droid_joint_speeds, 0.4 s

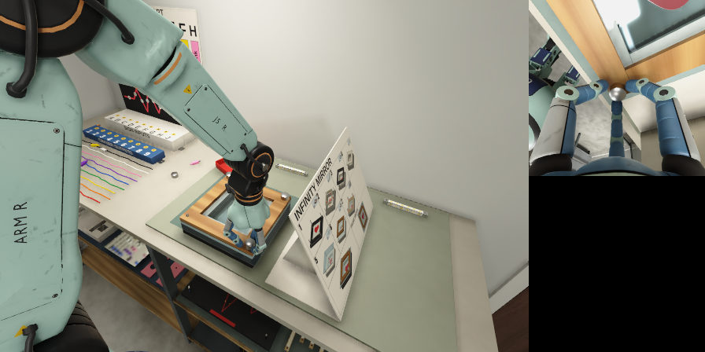R joints 44 10 128 10 37 39, 247 -251 935, -1 0 -100, 0 -100 0, 29, tips 0 -23 147, 20 12 146, -19 11 146. Torso joints 255. Base. Camera -147 -246 1445, 79 -8 -61, -7 -100 3

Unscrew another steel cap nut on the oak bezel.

[-0.01, -0.01, 0.01, -0.01, -0.02, 2.12, 0.79, 0.000, 0.000, 0.000, 0.000, 0.000, 0.000, 0.000, 0.000, 0.000, 0.000, 0.000, 0.000, 0.000]
